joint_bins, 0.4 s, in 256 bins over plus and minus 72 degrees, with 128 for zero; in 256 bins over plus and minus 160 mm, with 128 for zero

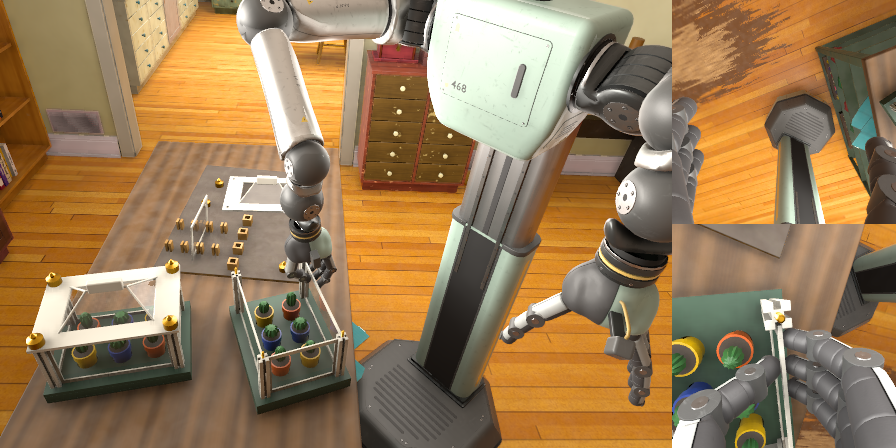R joints 97 15 -126 97 -62 13 10, 445 -111 134, -21 -8 -97, -92 35 16, 0, tips 0 -11 144, 23 7 146, 0 7 146, -23 7 146. L joints 145 60 -140 116 -80 22 -110, 448 383 377, -1 0 -100, 40 -92 0, 126, tips 0 76 145, 23 -74 147, 0 -74 147, -23 -74 147. Torso joints 924. Base. Camera 931 440 847, -56 -56 -61, -74 67 6

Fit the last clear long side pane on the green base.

128 128 128 128 128 128 128 24 128 122 128 128 133 128 128 134 128 128 134 128 128 128 128 128 128 128 128 255 128 128 128 128 128 128 128 128 128 128 128 128 128 128 128 128
